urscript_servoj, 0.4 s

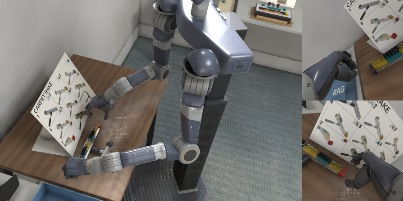R joints -29 2 -11 99 -32 -84 63, 410 -63 77, 0 1 -100, 91 -42 0, 58, tips 15 10 124, 23 83 126, 7 83 125, -10 41 65, -21 39 59. L joints 64 20 -58 81 52 -48 -46, 551 243 80, 27 -13 -96, -86 41 -30, 5, tips 15 -37 125, 24 -56 126, 7 -57 126, -10 -41 62, -21 -40 56. Torso joints 684. Base. Camera 525 1011 1238, -24 -68 -69, -97 24 10
servoj([-0.5066, 0.0411, -0.1837, 1.7347, -0.5644, -1.4705, 1.0913]) # right
rq_move(101) # right
set_thumb([0.015, 0.010, 0.124]) # right
set_index([0.023, 0.083, 0.126]) # right
set_middle([0.007, 0.083, 0.125]) # right
set_ring([-0.010, 0.041, 0.065]) # right
set_little([-0.021, 0.039, 0.059]) # right
servoj([1.1109, 0.3404, -1.0104, 1.4090, 0.9123, -0.8316, -0.8067]) # left
rq_move(242) # left
set_thumb([0.015, -0.037, 0.125]) # left
set_index([0.024, -0.056, 0.126]) # left
set_middle([0.007, -0.057, 0.126]) # left
set_ring([-0.010, -0.041, 0.062]) # left
set_little([-0.021, -0.040, 0.056]) # left
set_torso([0.684])
set_base([0.000, 0.000, 0.0000])

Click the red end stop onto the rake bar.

servoj([-0.4984, 0.1068, -0.1773, 1.9210, -0.5487, -1.6804, 0.9486]) # right
rq_move(95) # right
set_thumb([0.015, 0.009, 0.124]) # right
set_index([0.023, 0.084, 0.126]) # right
set_middle([0.006, 0.084, 0.125]) # right
set_ring([-0.010, 0.040, 0.066]) # right
set_little([-0.021, 0.039, 0.060]) # right
servoj([1.1018, 0.4669, -0.9901, 1.5291, 0.9072, -0.9688, -0.6320]) # left
rq_move(96) # left
set_thumb([0.015, -0.009, 0.124]) # left
set_index([0.024, -0.084, 0.126]) # left
set_middle([0.006, -0.084, 0.125]) # left
set_ring([-0.010, -0.040, 0.066]) # left
set_little([-0.021, -0.039, 0.059]) # left
set_base([0.000, 0.000, -0.0001])
